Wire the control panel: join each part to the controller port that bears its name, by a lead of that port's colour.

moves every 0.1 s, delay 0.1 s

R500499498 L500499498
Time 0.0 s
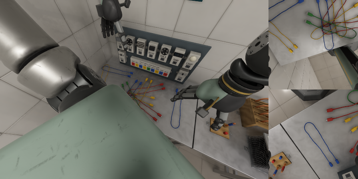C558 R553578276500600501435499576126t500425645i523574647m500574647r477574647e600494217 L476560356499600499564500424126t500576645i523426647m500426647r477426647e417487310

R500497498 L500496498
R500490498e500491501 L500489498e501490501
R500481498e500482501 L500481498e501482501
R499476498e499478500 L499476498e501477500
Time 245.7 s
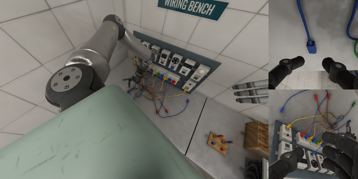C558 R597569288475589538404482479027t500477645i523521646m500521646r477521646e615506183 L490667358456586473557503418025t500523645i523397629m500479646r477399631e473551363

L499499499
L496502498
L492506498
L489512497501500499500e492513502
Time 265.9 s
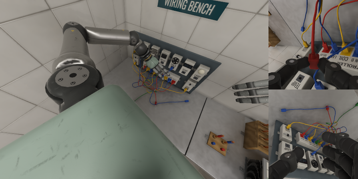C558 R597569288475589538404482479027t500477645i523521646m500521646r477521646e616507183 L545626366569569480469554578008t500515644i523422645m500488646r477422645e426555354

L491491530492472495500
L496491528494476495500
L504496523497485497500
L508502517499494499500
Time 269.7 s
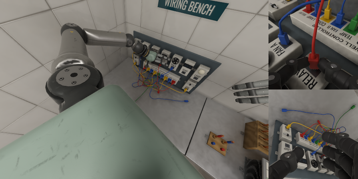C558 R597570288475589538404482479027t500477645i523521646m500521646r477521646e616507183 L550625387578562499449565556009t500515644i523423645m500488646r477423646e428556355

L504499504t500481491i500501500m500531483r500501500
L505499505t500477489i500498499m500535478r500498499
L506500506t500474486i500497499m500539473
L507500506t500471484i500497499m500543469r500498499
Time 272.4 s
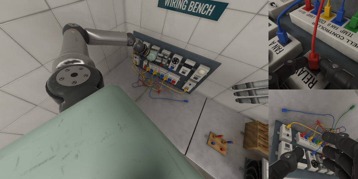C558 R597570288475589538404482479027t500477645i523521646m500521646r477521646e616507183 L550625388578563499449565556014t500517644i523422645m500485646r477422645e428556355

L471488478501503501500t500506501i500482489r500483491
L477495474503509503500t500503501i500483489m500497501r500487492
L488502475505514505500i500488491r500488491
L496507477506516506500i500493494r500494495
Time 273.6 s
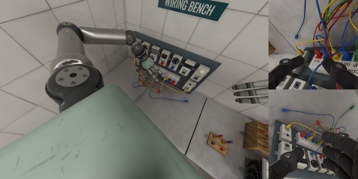C558 R597570288475589538404482479027t500477645i523521646m500521646r477521646e616507183 L538630361558578477480540589026t500523644i523398630m500479647r477397629e426554354

L498509476508517503500
L498509476509516502500
L498509476509516502500e512499505
L497509477509516501500e512499506
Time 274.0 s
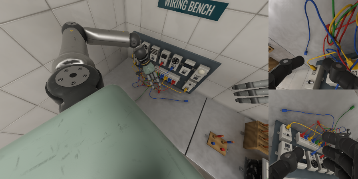C558 R597570288475589538404482479027t500477645i523521646m500521646r477521646e616507183 L536634351549583474502528596026t500523644i523397629m500479647r477397629e429555356

L498509476509516501500e512500505
L498509476509516500500e510502504
L498508476509516500500
L498509476509516499500
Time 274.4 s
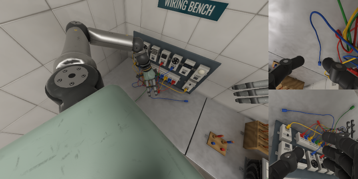C558 R597570288475589538404482479027t500477645i523521646m500521646r477521646e616507183 L535639342542587475526515595026t500523644i523397629m500479647r477397629e433555357

L497510475508516499500
L497510476508516498500
L498509477509515497500
L499509478509516498500
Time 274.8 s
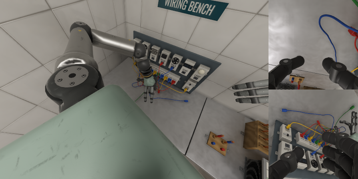C558 R597569288475589538404482479027t500477645i523521646m500521646r477521646e616507183 L534643331537590477551501586026t500523644i523397629m500479647r477397629e437556359

L500509479508516499500
L503509483508516500500
L506510486509516502500
L509509491509515503500
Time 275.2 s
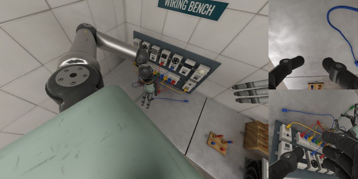C558 R597569288475589538404482479027t500477645i523521646m500521646r477521646e616507184 L535648323533592480570490570026t500523644i523397629m500479647r477397629e446558361

L511508495509515504500e540497506
L513507498509515506500e545496505
L515506501510514507500
L515507502511514506500
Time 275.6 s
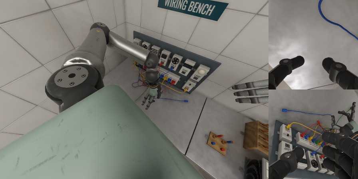C558 R597570288475589538404482479027t500477645i523521646m500521646r477521646e616507183 L540652322522597486585488551026t500523644i523397629m500479647r477397629e464558363

L515507502511514506500
L514507502511513506500
L515507502511514505500
L514507502512514503500
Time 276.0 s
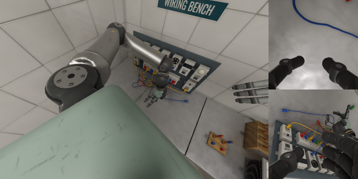C558 R597570288475589538404482479027t500477645i523521646m500521646r477521646e616507183 L546655324511599499595490530026t500523644i523397629m500479647r477397629e482558361

L514507502512514503500
L513507502512513502500
L513507502512513502500
L513507502512513501500
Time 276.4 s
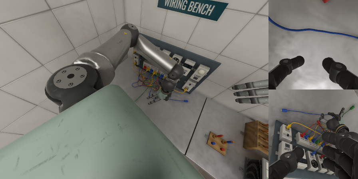C558 R597570288475589538404482479027t500477645i523521646m500521646r477521646e616507183 L553659326509599514599490507026t500523644i523397629m500479647r477397629e497558357

L513507502512514500500
L512507502512514500500
L512508503512514499500
L513508503512514498500
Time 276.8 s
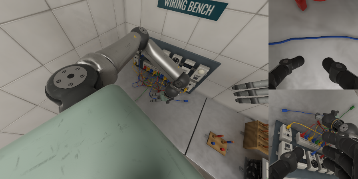C558 R597570288475589538404482479027t500477645i523521646m500521646r477521646e616507183 L559662328512595529598492484026t500523644i523397629m500479647r477397629e506559352

L512507503512513497500
L511507504512513497500e514503491
L508507505512513496500e510503493
L499506510511510497500
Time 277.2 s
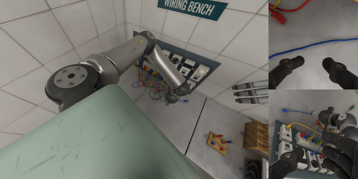C558 R597570288475589538404482479027t500477645i523521646m500521646r477521646e616507183 L565666330523588542593493463026t500523645i523397629m500479647r477397629e512561348

L489505514511507497500
L483504518511505498500
L479503519510503498500
L477502519509502498500
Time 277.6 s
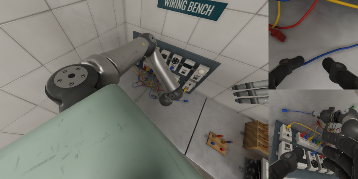C558 R597570288475589538404482479027t500477645i523521646m500521646r477521646e616507183 L561668337531579553588497452026t500523645i523397629m500479647r477397629e510563349

L477503518509502499500
L481502517508502499500e487508506
L484501514506502499500e481510507
L489501508504501499500e488507505
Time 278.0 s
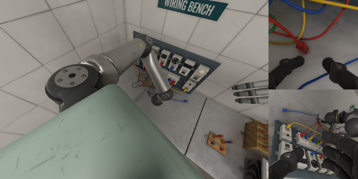C558 R597570288475589538404482479027t500477645i523521646m500521646r477521646e616507184 L552669345534572561586501449026t500523645i523397629m500479647r477397629e504566352

Le497503501
hold
hold
hold
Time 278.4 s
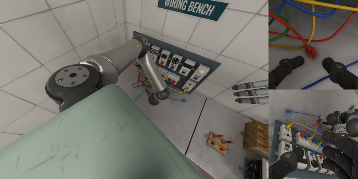C558 R597570288475589538404482479027t500477645i523521646m500521646r477521646e616507183 L551669346535570562586502449026t500523645i523397629m500479647r477397629e503567353

hold
hold
L499501502499503501500e494491504
L499503505499507501500e487483509
